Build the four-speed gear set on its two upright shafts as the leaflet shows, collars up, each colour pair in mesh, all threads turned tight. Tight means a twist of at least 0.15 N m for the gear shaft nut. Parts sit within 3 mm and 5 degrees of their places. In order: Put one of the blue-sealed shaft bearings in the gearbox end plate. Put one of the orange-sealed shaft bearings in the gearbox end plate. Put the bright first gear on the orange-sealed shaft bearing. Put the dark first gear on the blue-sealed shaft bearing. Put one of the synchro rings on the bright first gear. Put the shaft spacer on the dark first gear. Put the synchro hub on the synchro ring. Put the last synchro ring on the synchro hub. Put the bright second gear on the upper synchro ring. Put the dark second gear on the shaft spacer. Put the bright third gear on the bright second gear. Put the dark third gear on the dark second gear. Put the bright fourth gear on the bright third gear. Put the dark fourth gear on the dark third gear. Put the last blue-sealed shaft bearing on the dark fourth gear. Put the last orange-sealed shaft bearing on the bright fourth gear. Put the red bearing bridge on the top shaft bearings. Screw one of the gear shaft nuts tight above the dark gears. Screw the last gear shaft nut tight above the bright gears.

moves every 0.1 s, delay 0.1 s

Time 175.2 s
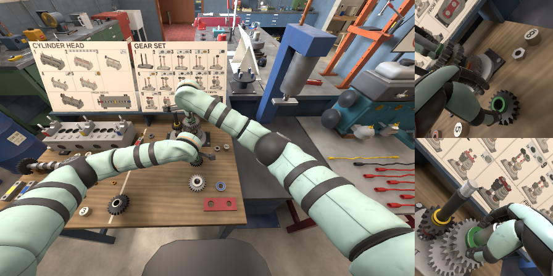C549 R481599368500600500498500600038t514513605i520563605m506563606e541569302 L486623334500600499501499400040t513487604i520435605m505434605e414582291 E499541

R501494498t500495499i500505500m500505500 L500509498
R501484498t499491499i500510500m499509500 L501508499
R503475497t499494500i500508500m499506500 L501507499
R510474492t499498500i500504500e509492504
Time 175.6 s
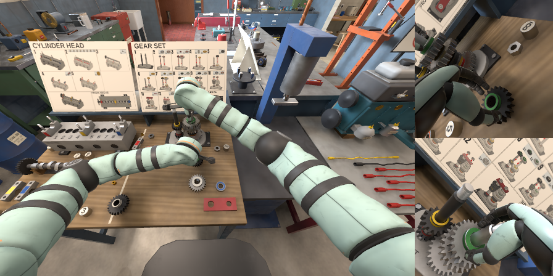C549 R481595368500600500498500600051t513507604i520570606m506570606e542567303 L486627334500600499501499400040t513487604i520435605m505434605e415584290 E499541

R519477486e519499504 L500500499
R531486478i500499500
R541494472
R545497469
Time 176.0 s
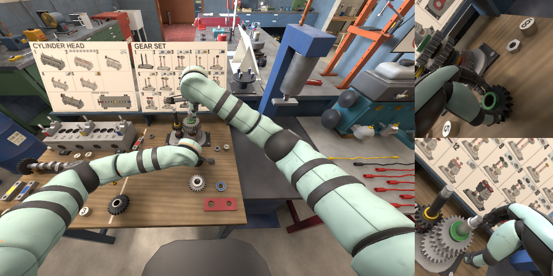C549 R491587361499600501498499600053t513506604i520572605m505572606e555572303 L486628335500600499501499400040t513487604i520435605m505434605e415584290 E499541

R545499468
R545499468
R544498469
R541498471
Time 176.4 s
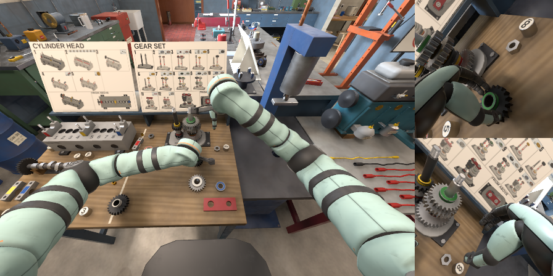C549 R510587347499600501498499600052t513507604i520571605m505572606e573580297 L486628335500600499501499400040t513487604i520435605m505434605e414584290 E499541

R536499474
R529499479
R520498485
R510499491
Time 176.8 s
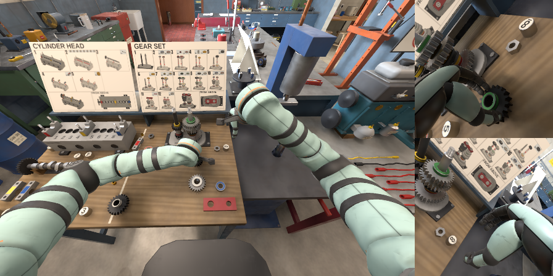C549 R524587337499600501498499600052t513507604i520571605m505572606e586580293 L486628335500600499501499400040t513487604i520435605m505434605e414584290 E499541

R503499496
hold
hold
hold
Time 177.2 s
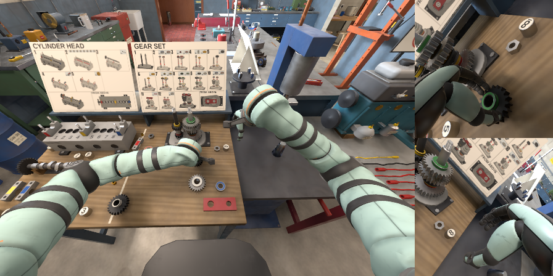C549 R526587336500600500498500600052t513507604i520571605m505572606e588580292 L486628335500600499501499400040t513487604i520435605m505434605e414584290 E499541

hold
R499498499
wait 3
Lt500494500i500505500m500505500
L499499498
Li500505500m500505500
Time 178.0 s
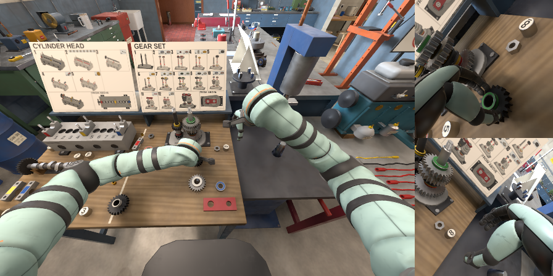C549 R526587336500600500498500600052t513507604i520571605m505572606e587580293 L486628334500600499501499400033t513484605i520438605m505438605e414585290 E499541

Lt500495500i500505500m500505500
Lt500496500i500505500m500505500
Lt500496500i500505500m500505500
Lt500495500i500503500m500502500
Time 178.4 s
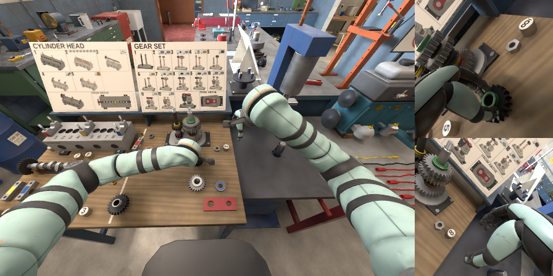C549 R526587336500600500498500600052t513507604i520571605m505572606e587580293 L486628334500600499501499400024t513480605i520443606m505443606e414584290 E499541

Lt501487497i499506499m500505498
Lt502475491i498512496m500511495
Lt504465484i498517493m499517492
Lt503467485
Lt503469486i498517494m499516493
Lt502471488i497516495m501515494
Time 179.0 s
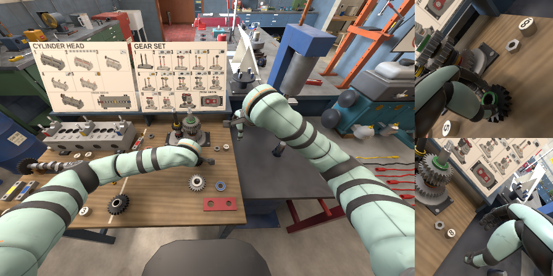C549 R526587336500600500498500600052t513507604i520571605m505572606e587580293 L486628334500600499502499400020t513477604i521444605m504444605e414585290 E499541

Lm501515494
L500500499t503470487
Lt503469486i498517494m500516493
L500501499t503468485i498518494m500517493
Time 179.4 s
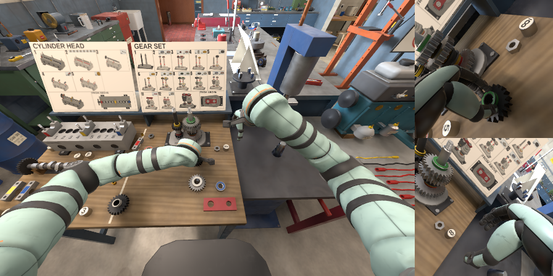C549 R526586336500600500498500600052t513507604i520571605m505572606e587580293 L486628334500600500502500400020t513477604i520444605m505444605e414585290 E499541

Lt503467484i497519493
R500499500
Lm498518492
hold
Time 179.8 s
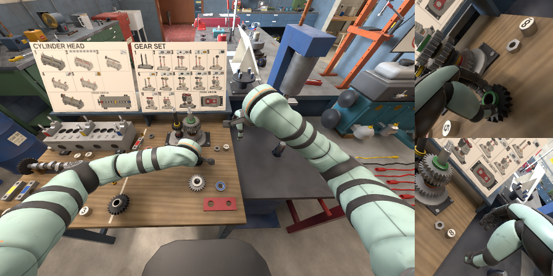C549 R526587337500600500498500600052t513507604i520571605m505572606e587580293 L486628335500600500502500400020t513477604i521444605m506444605e414585290 E499541

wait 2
L499500499
L499499499
hold
L499498499
R499498498 L499496499
L500493499
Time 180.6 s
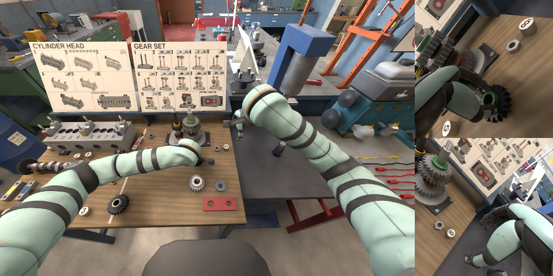C549 R526587336500600500498500600052t513507604i520571605m505572606e587580293 L486628334500600500501500400020t512477604i520444605m504444605e414584290 E499541

L500485500
L499478501
L497472503
L495469506
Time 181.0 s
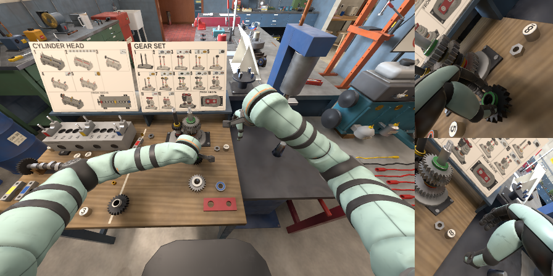C549 R526587336500600500498500600052t513507604i520571605m505572606e587580292 L485622335500600499501499400020t512477604i520444605m504444605e413581292 E499541

L491466512
L489462516
L488460517
L488460517
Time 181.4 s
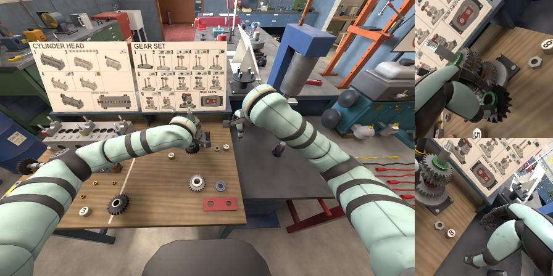C549 R526587336500600500498500600052t513507604i520571605m505572606e587580292 L481607341500600499501499400020t512477604i520444605m504444605e411572295 E499541

L487459517t506467484
L488460516
L488460517
L488459517
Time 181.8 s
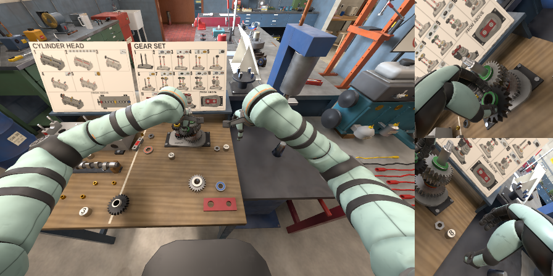C549 R526587336500600500498500600052t513507604i520571605m505572606e587580292 L476590349500600499501499400020t513477604i520444605m504444605e409561297 E499541

L487459517
L486462519
L483473524
L481487527
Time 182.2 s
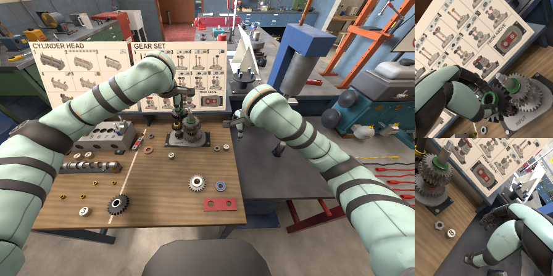C549 R526587336500600500498500600052t513507604i520571605m505572606e587580292 L470574358500600499501499400020t514477604i520444605m504444605e409553298 E499541

L483500523
L488506516t503467484
L494505507502499501500
hold
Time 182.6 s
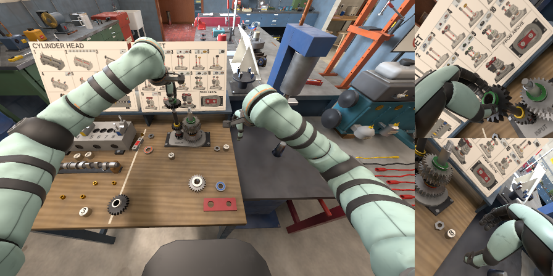C549 R526587336500600500498500600052t513507604i520571605m505572606e588580292 L464574367500600499502499400020t514477604i520444605m504444605e410554298 E499541

L500499498501500500500
L500498498
R498499497 L500499498
R489502490 L500503498
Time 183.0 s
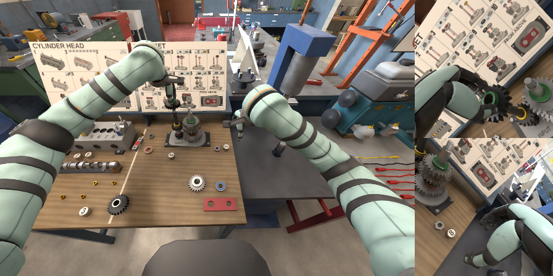C549 R526587336500600500498500600052t513507604i520571605m505572606e587580292 L463575368500600500502500400020t514477604i520444605m504444605e409555298 E499541

R478506482e494489508 L500508497
R468509475e489484513 L500509497
R462512469e482481516 L500509497
R460516467e475485515 L500509498
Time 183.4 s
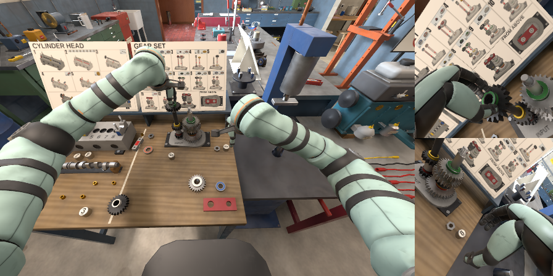C549 R515590328500600500498500600052t513507604i520571605m505572606e583573298 L463579367499600500502500400020t514477604i520444605m504444605e409557297 E499541

R461519468e471487514 L500509498t502467485
R464525470e469498509 L500509498
R467530473e468513502 L500509499
R473532478e473523495 L501513499
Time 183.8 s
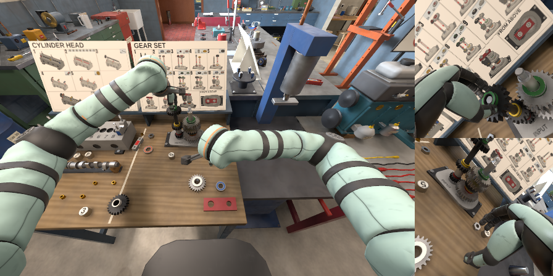C549 R498601315500600500499500600052t513507604i520571605m505572606e569571302 L463584367500600500502500400020t512477604i520444605m504444605e409560297 E499541

R479533482e480527491 L501517498
R485527486e486524491 L501520498
R490519490 L500519499
R496510494 L500510498
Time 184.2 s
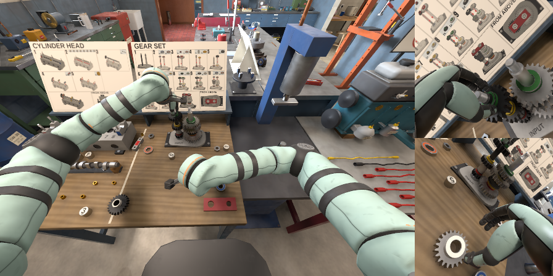C549 R489615308500600500498500600052t513507604i520571605m505572606e562581299 L464593367500600500502500400020t511477604i520444605m504444605e408565296 E499541

L500501498500500500500
hold
hold
R500498499 L500498498500501500500
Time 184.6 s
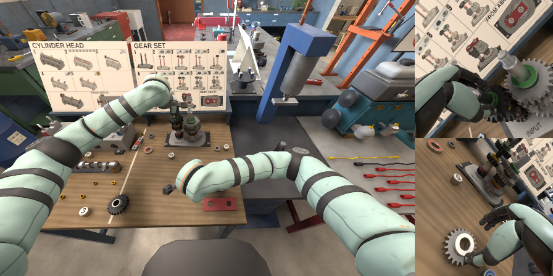C549 R489617307500600500498500600052t513507604i520571605m505572606e562582298 L464595367500600500502500400020t511477604i520444605m504444605e408566295 E499541

L500499498500504500500
L500501499500506500500t505467485i497519493
L500502499500505500500
L500502498
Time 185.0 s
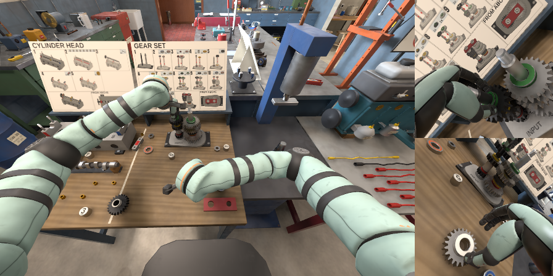C549 R489617307500600500498500600052t513507604i520571605m505572606e562582298 L464596367500600500496500400020t511477604i520444605m504444605e407567295 E499541

L500503498
L500503499
L500503499
L500503498
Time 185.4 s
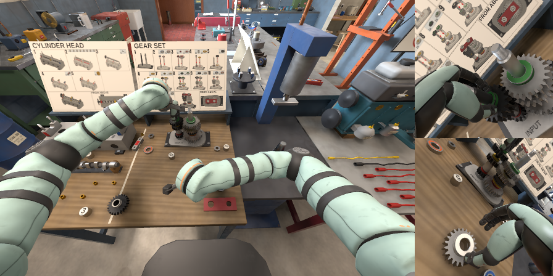C549 R489617307500600500498500600052t513507604i520571605m505572606e562582298 L464598367500600500495500400020t512477604i520444605m504444605e407568294 E499541

hold
hold
hold
R500505499 Lt502482494i498510497m500509496
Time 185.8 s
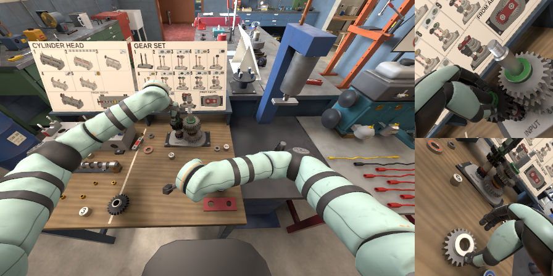C549 R489617307500600500498500600052t513507604i520571605m505572606e562582298 L463599367500600500495500400020t512477604i520444605m504444605e407568294 E499541

R500513499 Lt500501500i500501500m500501500
R501514498 Li500499500m500499500
R501513498 L501496499t500501500i500499500m500498500
R500511499 Lt500501500i500498500m500498500
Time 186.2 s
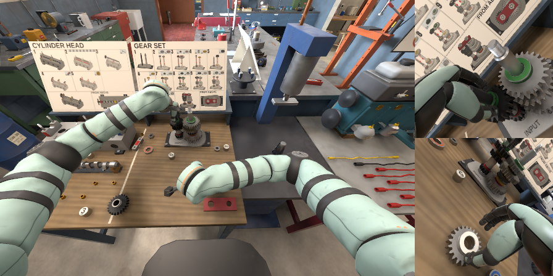C549 R489622308500600500498500600052t513507604i520571605m505572606e562585296 L463599367500600500495500400024t512479605i521442606m504442606e407568294 E499541

R500508499 L500495498t500502500i500498500m500498500
R501507499 L500485498t500509500i500492500m500492500
R501507499 L501473499i500492500m501492500
R501504499 L500466498500502500500t501506500i500495500m501495500
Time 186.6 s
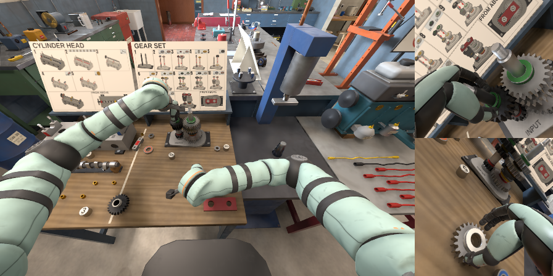C549 R489627308500600500498500600052t513507604i520571605m505572606e563587295 L463595367500600500495500400034t512484605i520437606m504437606e407565295 E499541

L499464495500505500500t501502500
L496459490500511500500
L493456485500516500500
L487465476500518500500
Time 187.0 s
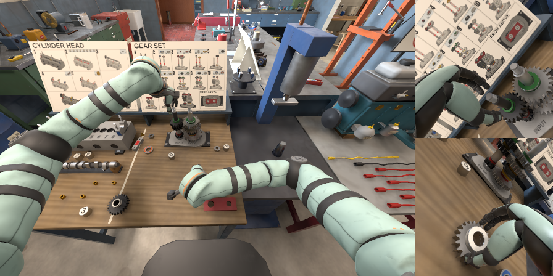C549 R489628308500600500498500600052t513507604i520571605m505572606e563588295 L462578364500600500483500402041t513488605i521434606m505434606e403557295 E499541

L482477467499519500500
L477488459499519500500
L474496454499519500500
L473500453499519500500e465508465
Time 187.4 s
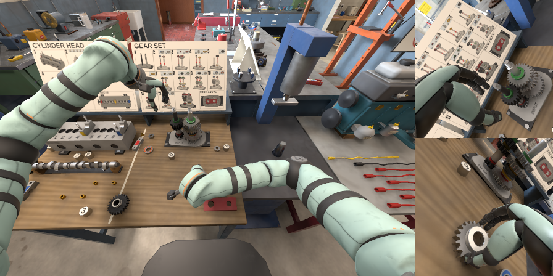C549 R489628308500600500498500600052t513507604i520571605m505572606e563588295 L453570349500600501456501410041t513488605i521434606m505434606e388556284 E499541

L474503454499519500500e468509463
L476509455499519500500e471509461
R501499499 L477515457499519500500e475510459
L478521460498519500500e480513460
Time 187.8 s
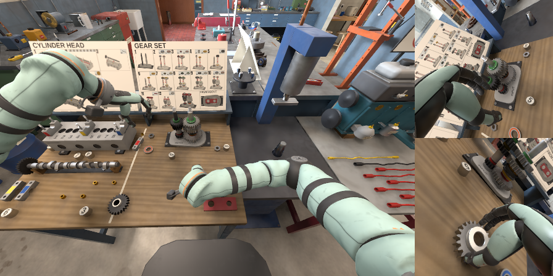C549 R489628308500600500498500600052t513507604i520571605m505572606e563587295 L442573330500600502432501427041t513488605i521434606m505434606e375560266 E499541

L479527462498519501500e484517461
L481533464499519501500e489521462
L482536466499519500500e493523462
L482538466499519500500e496523462
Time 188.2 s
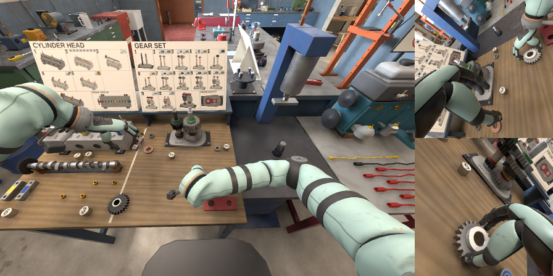C549 R489628308500600500498500600052t513507604i520571605m505572606e564587295 L433586314500600501414501449041t513488605i521434606m505434606e369569248 E499541

L481539465499519501500e499523464
L481538465499519501500e501521465
Rm500500499 L482537466499518501500e502518467
L484534469499517501500e503515471
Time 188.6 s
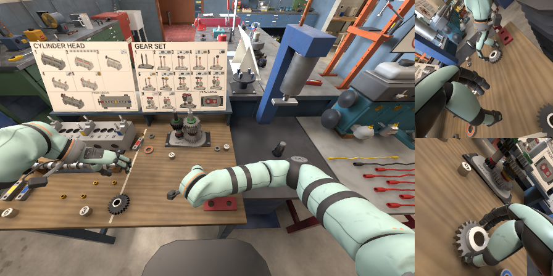C548 R489628308500600500498500600052t513507604i520571605m505572606e564588296 L424603299501600501403501476041t513488605i521434606m505434606e369579232 E499541

L486530473499515501500e504512477
L490523478499512501500
Rm500500501 L493516484499508501500
L496507492
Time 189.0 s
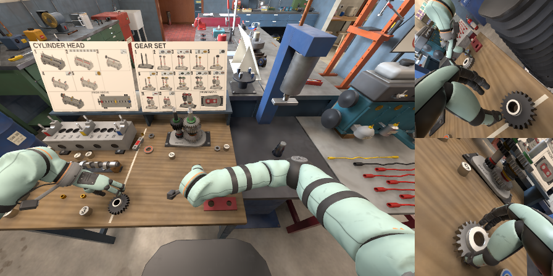C549 R489628308500600500498500600052t513507604i520571605m505572605e564588295 L419615289501600500400501496041t513488605i521434606m505434606e371582223 E499541

L499501497
hold
L501499499500501500500
hold
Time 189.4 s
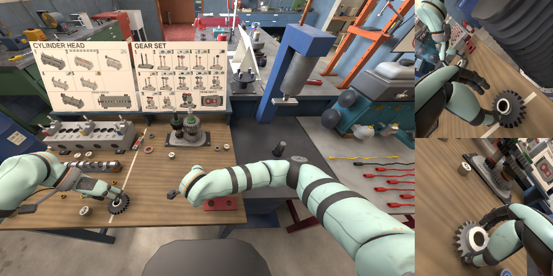C549 R489628308500600500498500600052t513507604i520571605m505572606e564588295 L418617288500600500400500498041t513488605i521434606m505434606e371582223 E499541

hold
Rm500500499
hold
L502498499
R502499499
Rm500500501
hold
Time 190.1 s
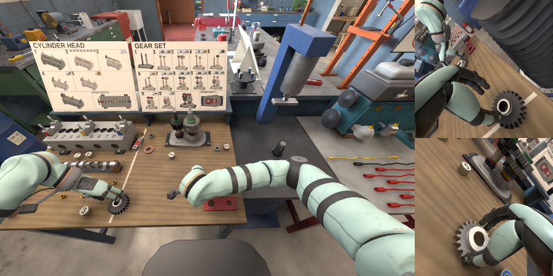C549 R489628308500600500498500600052t513507604i520571605m505572605e564588295 L418617288500600500400500498041t513488605i521434606m505434606e371582223 E499541

hold
Rt500506500i500495500m500495500
R500498500
Ri500495500m500495500
Rt500505500i500495500m500495500
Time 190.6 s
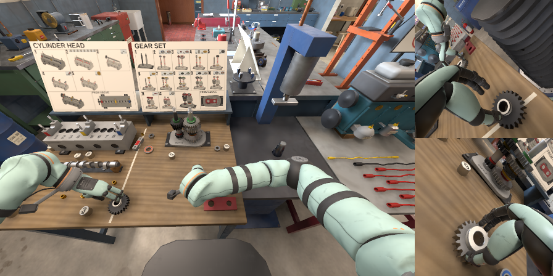C549 R489628308500600500498500600044t513511604i520567605m505567605e564587296 L418617288500600500400500498041t513488605i521434606m505434606e371582223 E499541

Rt500504500i500495500m500495500
Rt500499500i500494500m500495500
Ri500494500m500495500
Rt500506499i499497499m500497499
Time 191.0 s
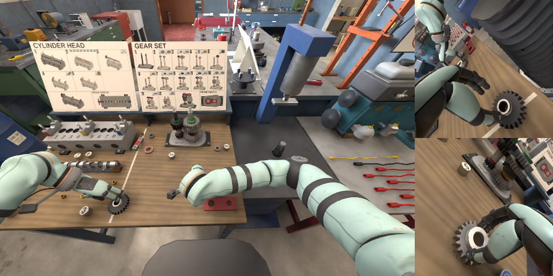C549 R489628308500600500498500600038t513512604i520562606m505563606e564587296 L418617288500600500400500498041t513488605i521434606m505434606e371582223 E499541

Rt501522496i499492498m500492497
Rt503534490i498487496m499487495
Rt503537487i498484495m499484494
Rt503536487i498482495m499482494
Rm500482493
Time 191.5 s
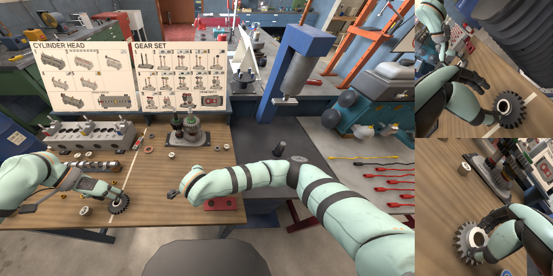C549 R489628308500600500498500600033t513515604i520560605m505561605e564588296 L418617288500600500400500498041t513488605i521434606m505434606e371582223 E499541

R501499499
R501500499t503536487
R501501499
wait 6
R501500499
R501499499
hold
R501498499
R501496499
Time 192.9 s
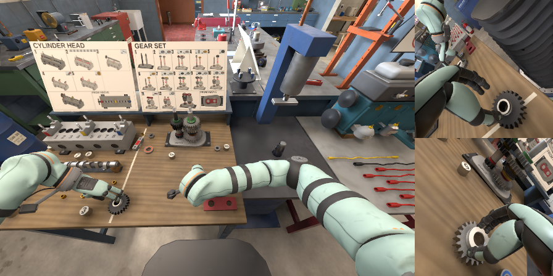C549 R489628308500600500498500600033t513515604i521560605m505561605e564588296 L418617288500600500400500498041t513488605i521434606m505434606e371582223 E499541

R501493499
R501485500
R500478502
R499471507
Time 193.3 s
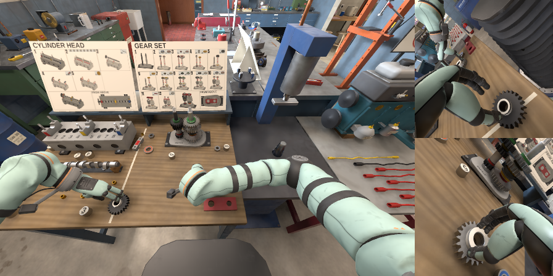C549 R489624308500600500498500600033t512515604i521560605m506561605e563586297 L418617288500600500400500498041t513488605i521434606m505434606e371582223 E499541

R498468513
R497466521
R497465526500500499500
R497464528
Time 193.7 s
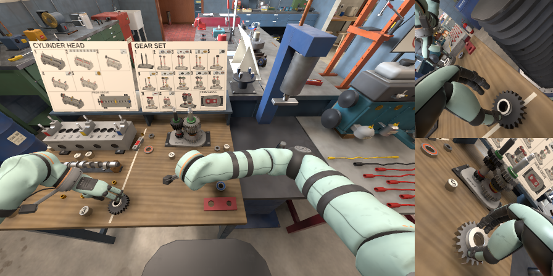C549 R488611316500600500498500600033t512515604i521560605m506561605e561577301 L418617288500600500400500498041t513488605i521434606m505434606e371582223 E499541

R496463528
R496463528
R497463528
R497463528
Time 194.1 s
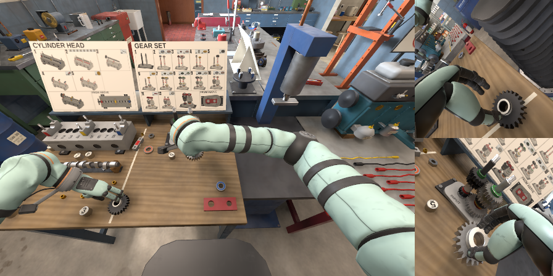C549 R486596329501600499498501600033t512515604i521560605m506561605e559566305 L418617288500600500400500498041t513488605i521434606m505434606e371582223 E499541

R497462528
R496462528
R496463529
R496468532
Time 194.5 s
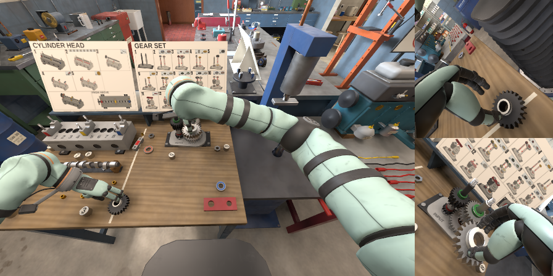C549 R484580343501600499498501600033t512515604i521560605m506561605e554556307 L418617288500600500400500498041t513488605i521434606m505434606e371582222 E499541

R496474536
R495486539t505536486
R495497539
R497504531
